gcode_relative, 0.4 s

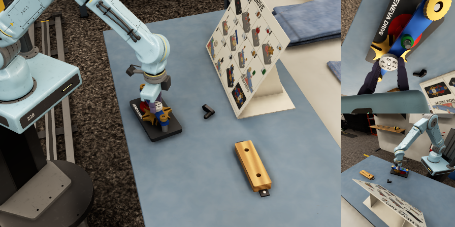R 592 138 76, 0 -1 -100, -25 97 -1, 38. Camera 1344 -786 1064, -46 60 -66, 83 56 -7

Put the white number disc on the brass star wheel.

G91 G1 X0.2 Y0.0 Z-5.6 A0.2 B-0.2 C-0.5 S0.0
